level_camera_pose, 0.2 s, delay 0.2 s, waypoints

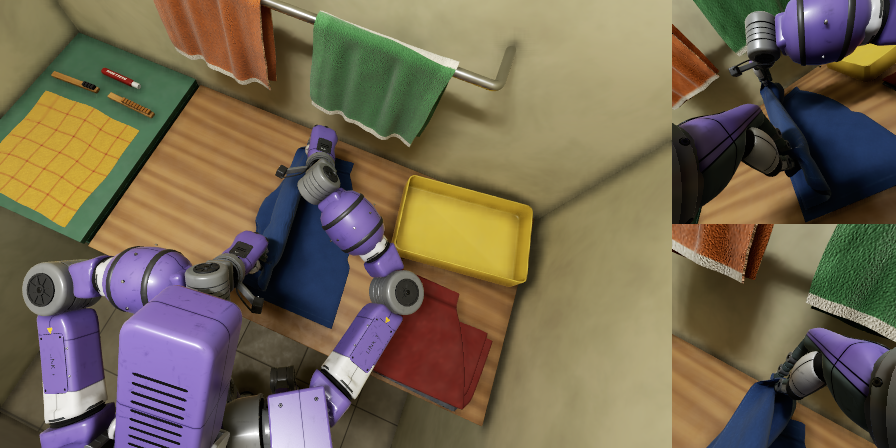R -17 826 508, -16 90 41, 27 -36 89, 0, tips 15 37 125, 22 51 126, 2 49 125, -13 47 121. L -131 802 190, 0 100 -1, -33 -1 -94, 0, tips 15 -36 125, 22 -51 126, 7 -52 126, -12 -47 122. Base. Camera 987, 5 94 33, 100 -5 0
R496707377484590541527464589000t500500500i500500500m500500500r500500500 L467700297500600499467499406000t500500500i500500500m500500500r500500500 B500500500

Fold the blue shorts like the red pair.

R498710376478590538528468591000t506540478i496475487m503490494 L468704298496600502461500408000t505460478i497524488m497513493 B500499500
